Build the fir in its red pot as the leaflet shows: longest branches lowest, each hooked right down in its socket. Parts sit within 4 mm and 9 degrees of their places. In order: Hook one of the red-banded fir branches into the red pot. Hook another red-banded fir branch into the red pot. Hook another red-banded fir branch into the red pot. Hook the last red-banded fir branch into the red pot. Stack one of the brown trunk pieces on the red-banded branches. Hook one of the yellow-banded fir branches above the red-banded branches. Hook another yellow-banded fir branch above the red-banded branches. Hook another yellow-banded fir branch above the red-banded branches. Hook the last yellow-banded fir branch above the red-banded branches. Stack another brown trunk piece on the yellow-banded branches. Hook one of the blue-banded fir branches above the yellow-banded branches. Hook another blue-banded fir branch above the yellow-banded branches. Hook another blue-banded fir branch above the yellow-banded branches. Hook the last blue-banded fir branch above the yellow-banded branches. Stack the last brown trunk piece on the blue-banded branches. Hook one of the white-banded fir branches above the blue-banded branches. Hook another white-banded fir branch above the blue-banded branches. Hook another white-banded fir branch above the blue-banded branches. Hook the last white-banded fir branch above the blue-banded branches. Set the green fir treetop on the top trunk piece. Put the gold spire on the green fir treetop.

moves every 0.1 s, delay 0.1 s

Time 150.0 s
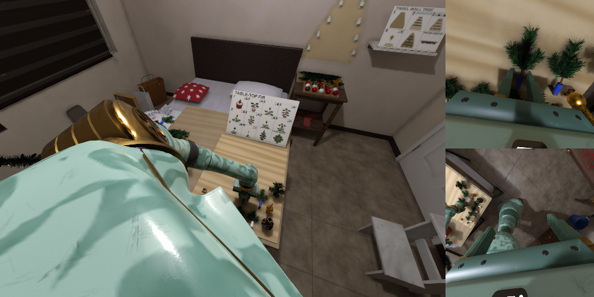C549 R598545225500600499555499417110e602510155 L525699340501600500594499467025e468599330 E556549

hold
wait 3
L500492500
L499482500
L497468501
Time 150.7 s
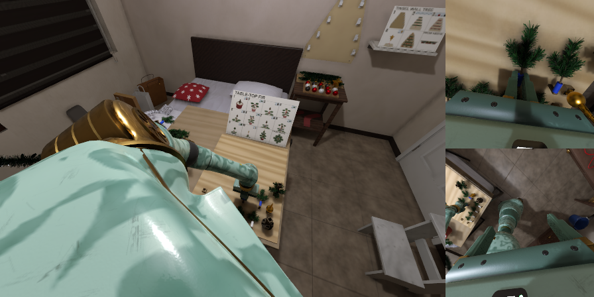C549 R598545225500600499555499417110e602510155 L525697339501600500594499467010e468599331 E556549

L496457502
L494447504
L490442505
L485440507
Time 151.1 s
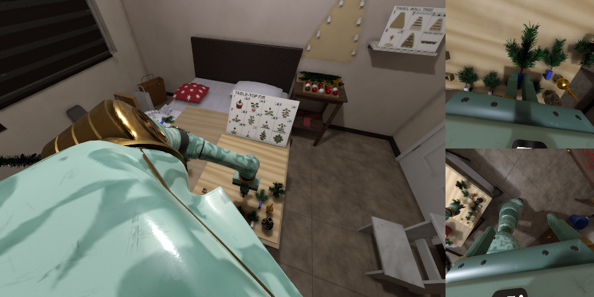C549 R598545225500600499556499417110e602510155 L523680340501600500594499467010e459591338 E556549

L481441510
L476444512
L472446515
L468450517
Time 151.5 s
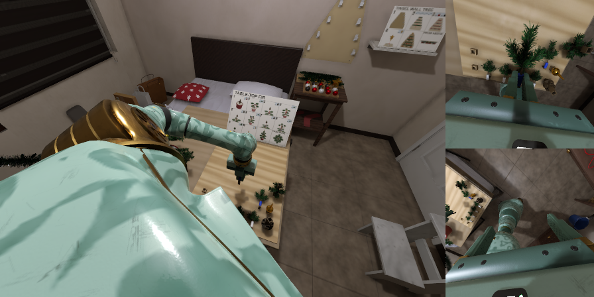C549 R598545225500600499555499417110e602510155 L516655344501600501594499467010e447575347 E556549

L465452519499499501500
L461456520499495501500
L459459522500490501500
L456463524500483501500
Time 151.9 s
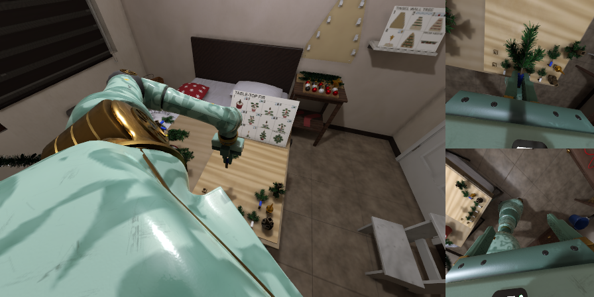C549 R598545225500600499555499417110e602510155 L501634352501600500595499470010e434552350 E556549

L454466525499478501500
L452469526499474500500e479443480
L451472528500473500500
L449476528500473500500
